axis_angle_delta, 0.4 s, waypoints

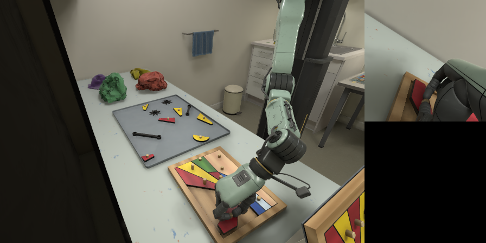R 661 337 34, 7 -5 -100, 96 -26 8, 0, tips 23 41 128, 25 67 130, 8 54 75, -14 51 67. Base. Camera 940 547 566, -44 -73 -53, -85 52 -2

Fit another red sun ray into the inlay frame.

position: 0.1 0.0 -0.9; rotation: -0.04 0.03 1.00 1.5; gripper: 0.1; thumb: 0.1 0.8 -0.4; index: 0.1 -0.8 -0.4; middle: 0.0 -0.1 0.1; ring: 0.0 0.0 0.0
base: 0.0 0.0 0.0
